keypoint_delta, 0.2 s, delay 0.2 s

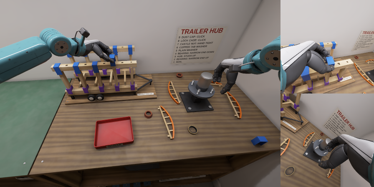R 305 320 357, 0 100 0, 6 0 100, 50, tips 15 14 124, 21 79 126, 4 79 125. L -132 295 516, 71 69 11, 15 0 -99, 25, tips 15 -24 124, 23 -63 125, 4 -65 125. Base. Head 3 46. Camera 559, 0 72 70, 100 0 0

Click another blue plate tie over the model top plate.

R500500500t500499500m500500500 L500512500499499517503498486t508449473i496536481m501517493 B500500500
